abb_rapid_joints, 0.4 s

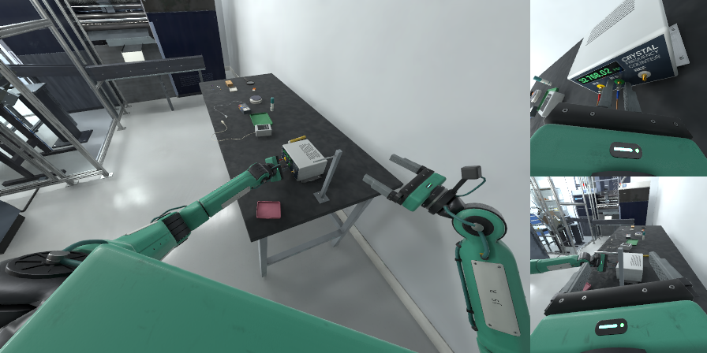R joints 11 35 -2 126 -102 47 -33, 563 -194 304, 64 77 -7, 77 -63 13, 110. L joints 33 22 -42 80 -153 27 -38, 775 103 41, 81 -44 -39, -57 -43 -70, 20. Torso joints 716. Camera 130 22 656, 65 19 -74, 28 -96 0
T_ROB_R: MoveAbsJ [10.8,34.6,-2.2,125.9,-101.6,46.8,-33.1], vmax, fine, tool0;
T_ROB_R: g_MoveTo 110.0;
T_ROB_L: MoveAbsJ [33.1,21.9,-42.1,80.0,-153.5,26.7,-38.3], vmax, fine, tool0;
T_ROB_L: g_MoveTo 20.1;
Set_torso [716.3];

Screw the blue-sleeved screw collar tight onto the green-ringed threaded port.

T_ROB_R: MoveAbsJ [10.8,34.6,-2.3,125.8,-101.7,46.8,-33.1], vmax, fine, tool0;
T_ROB_L: MoveAbsJ [41.3,22.1,-40.2,69.2,-107.8,44.3,-42.5], vmax, fine, tool0;
